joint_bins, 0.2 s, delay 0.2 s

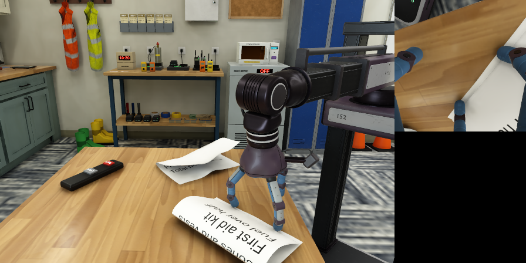R joints 1 111 111 0 -99 0, 674 -7 919, -15 0 -99, 99 -2 -15, 107, tips 0 -62 147, 54 30 146, -53 30 146. Torso joints 682. Camera 1148 289 1260, -65 -69 -31, -73 68 1

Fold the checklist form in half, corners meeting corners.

124 125 125 132 130 159 193 128 128 128 128 128 128 128 128 128 128
